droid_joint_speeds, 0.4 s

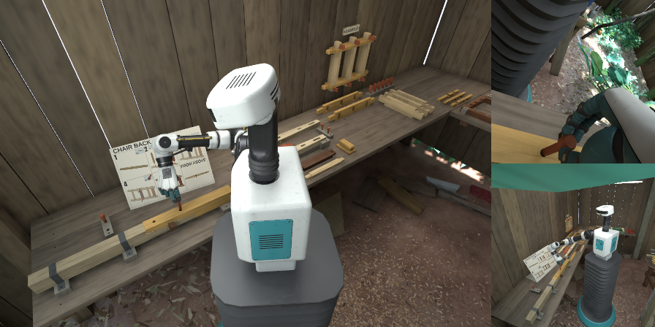R joints 4 61 112 102 -95 -76, 332 -337 170, 1 2 -100, -20 98 2, 12, tips 16 33 124, 23 60 125, 7 60 125, -10 43 56, -22 42 51. Torso joints 408. Base. Camera 23 465 1019, 2 -76 -65, -100 3 -6

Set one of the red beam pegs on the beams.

[0.00, -0.08, -0.04, -0.07, -0.03, -0.03, 0.99, 0.000, 0.000, 0.000, 0.000, 0.000, 0.000, 0.001, -0.003, -0.002, 0.000, 0.000, 0.000, 0.000, 0.000, 0.000, 0.000, 0.000, 0.000, 0.000]
